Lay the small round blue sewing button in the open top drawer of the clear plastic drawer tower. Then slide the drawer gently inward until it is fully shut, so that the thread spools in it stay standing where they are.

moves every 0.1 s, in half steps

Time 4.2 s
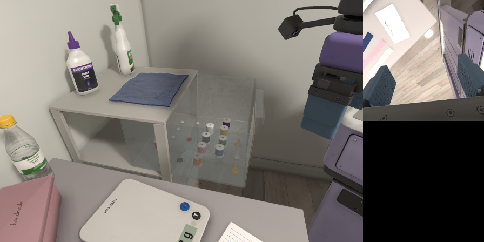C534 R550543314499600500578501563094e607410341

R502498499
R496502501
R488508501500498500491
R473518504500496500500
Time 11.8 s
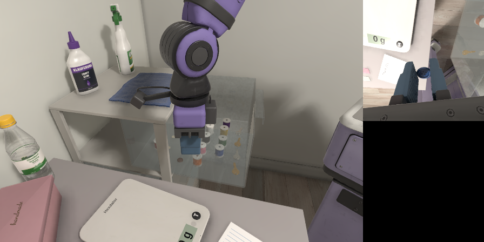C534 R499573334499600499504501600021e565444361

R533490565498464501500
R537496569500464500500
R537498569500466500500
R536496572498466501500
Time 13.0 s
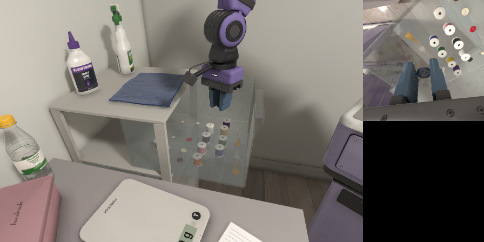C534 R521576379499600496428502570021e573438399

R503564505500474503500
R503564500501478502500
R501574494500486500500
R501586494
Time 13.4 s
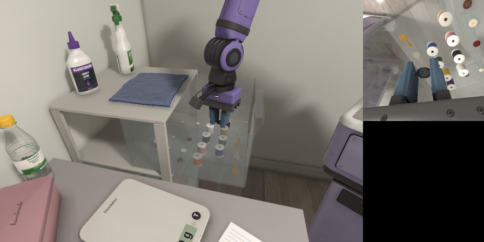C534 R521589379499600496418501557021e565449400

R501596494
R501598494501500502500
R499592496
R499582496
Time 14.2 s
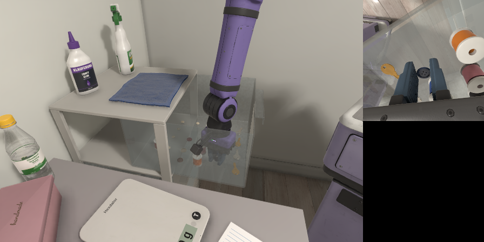C534 R521626378499600496418501557021e550477393

R502506499
hold
R502498499
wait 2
R502502499
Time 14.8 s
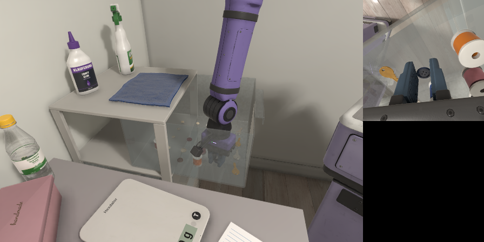C534 R521627378498600496418501557021e550478392

R502506499
R500506500502498499500
R500506500
R502508499500500500500
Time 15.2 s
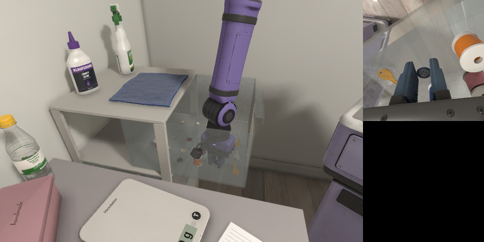C534 R521629378499600496417501556021e549480392

R502506499
R502504499
R502504499
hold
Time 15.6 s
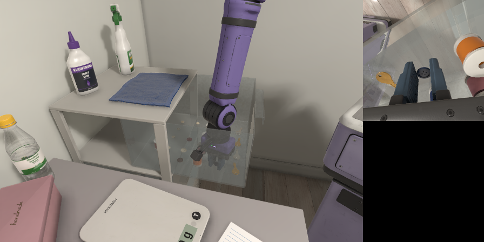C534 R521631378499600496417501556021e549481391

R502502499
R502504499
R502498499
hold
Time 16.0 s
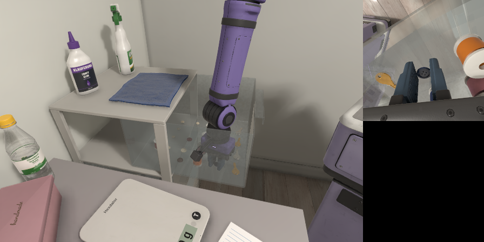C534 R521631378499600496417501556021e549481391

hold
hold
hold
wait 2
R500496500500500500510
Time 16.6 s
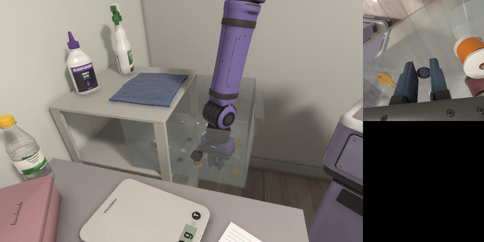C534 R521631378499600496417501556025e549481391

R500496500500500500508
hold
hold
R503498500
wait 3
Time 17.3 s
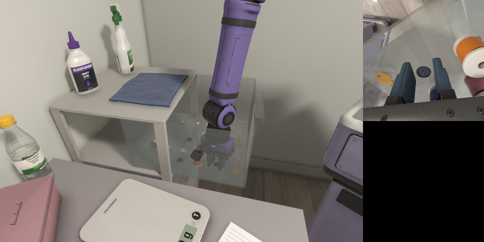C534 R521630378499600496417501556029e549481392

R502486499
R502472499
R501454502
R502438503
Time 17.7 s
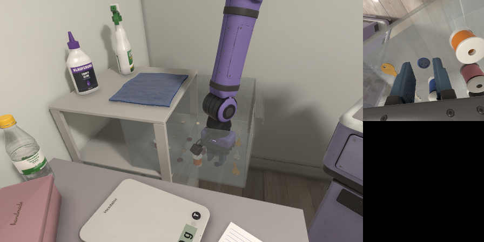C534 R521623378499600496417501556029e551476393

R502420503
R501408502
R502398503
R502392503
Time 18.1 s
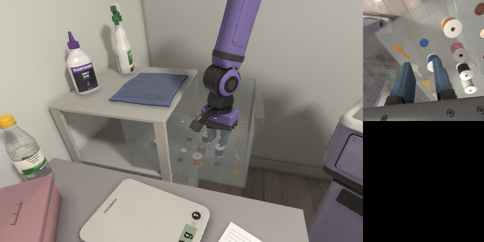C534 R521602379499600496417501556029e558460396

R502388506
R502392503
R507404503
R513416505500500500494
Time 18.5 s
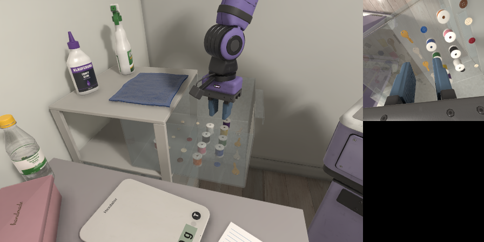C534 R522580380499600496417501556029e570442401

R534440510
R556464517502500499489
R581484524
R596494525502500499495
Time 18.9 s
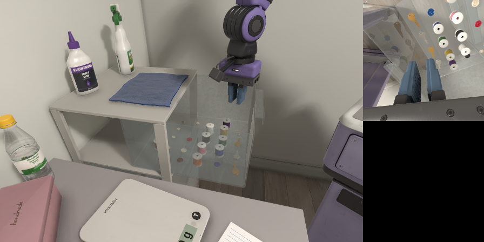C534 R536573384499600497417501556006e579432402

R597498527504500499500
R591500524504500499495
R570506519
R552514515502500499500
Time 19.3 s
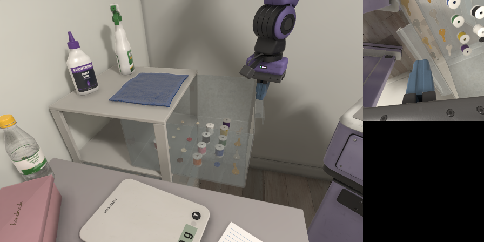C534 R553574389499600499417500556000e584426399

R530526508
R513536501
R504532499
R502520499
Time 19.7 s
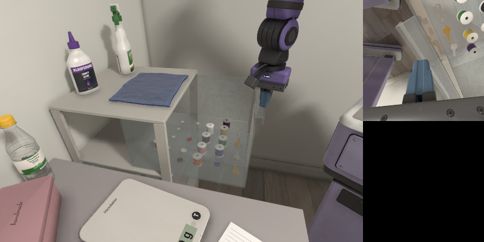C534 R556581390500600499417500556000e579430396

R502512499
R500510497
hold
hold
R497510500
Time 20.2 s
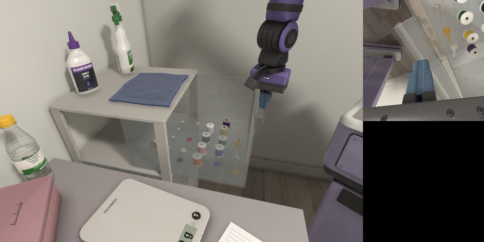C534 R556582390500600500417500556000e578431395

R491510501
R479510505
R470512506
R458512510
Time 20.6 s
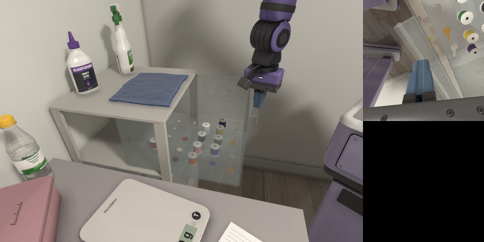C534 R551582391500600500417500556000e578432398

R448512513
R442512514
R440512516
R439512514
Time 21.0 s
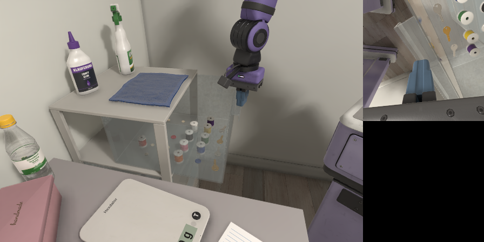C534 R538582395500600500417500556000e577436405

R437512515
R437512515
R437512515
R437512515
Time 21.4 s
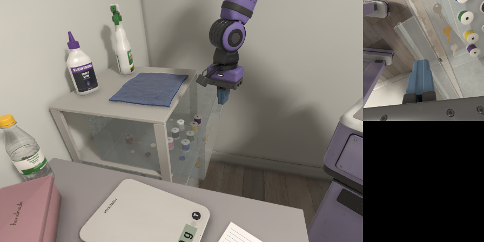C534 R525582399500600500417500556000e575441411

R437512515
R440512513
R442512514
R448512513
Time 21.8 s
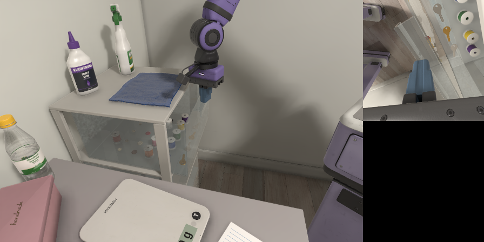C534 R512582403500600500417500556000e572447415

R454512511
R461512508
R469512505
R478512503
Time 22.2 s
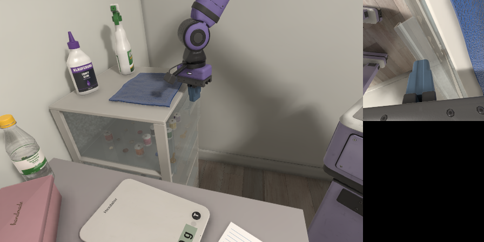C534 R505582405500600500417500556000e570452417

R484512502
R488512501
R490512500
R492512499
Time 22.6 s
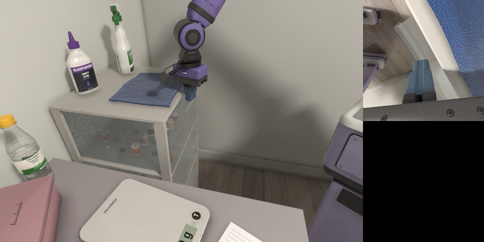C534 R501582406500600500417500556000e569454417

R492512499
R492512499
R492512499
hold
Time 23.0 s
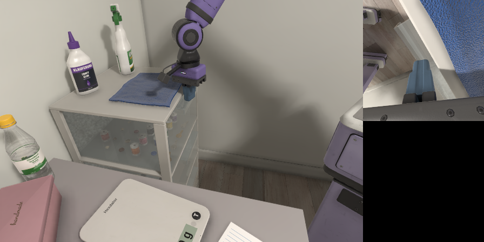C534 R500582406500600500417501556000e568455418

hold
R496504498
R502494496501502502510
R517474493501502502509
